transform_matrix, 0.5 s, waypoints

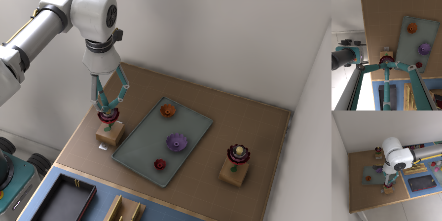R 487 107 928, 1 0 -100, 89 -47 0, 1, tips 0 -5 200, 6 4 200, -6 4 200. Camera 923 -502 1787, -26 59 -76, 90 44 3
matrix: 0.465 0.885 0.006 0.487 0.885 -0.465 0.004 0.107 0.007 0.004 -1.000 0.928; gripper: 0.001; thumb: 0.000 -0.005 0.200; index: 0.006 0.004 0.200; middle: -0.006 0.004 0.200

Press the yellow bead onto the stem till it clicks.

matrix: 0.465 0.885 0.003 0.487 0.885 -0.465 -0.002 0.108 0.000 0.004 -1.000 0.942; gripper: 0.028; thumb: 0.000 -0.025 0.200; index: 0.022 0.012 0.200; middle: -0.021 0.012 0.200
